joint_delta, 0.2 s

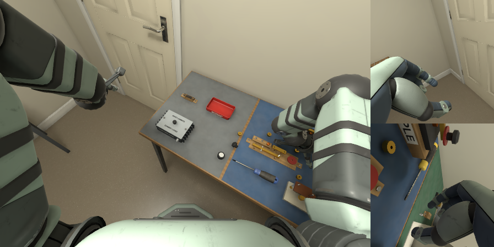R joints 102 22 1 93 60 3 21, 340 -525 98, -61 -34 -72, 48 -88 1, 24, tips 12 14 105, 13 64 106, 5 37 63, -8 34 55. L joints 151 -7 -1 127 20 27 70, 540 262 329, 53 -19 -83, -56 -81 -18, 18, tips 13 -18 105, 13 -61 106, 6 -37 62, -9 -34 55. Torso joints 830. Base. Head 0 58. Camera 124 -1 747, 53 0 -85, 0 -100 0

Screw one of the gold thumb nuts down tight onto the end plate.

R438453536486530475548492t501507499i501492499m500500498r500500499 L500499501500500500501501t500500500i500499500m500500500r500500500 E499499
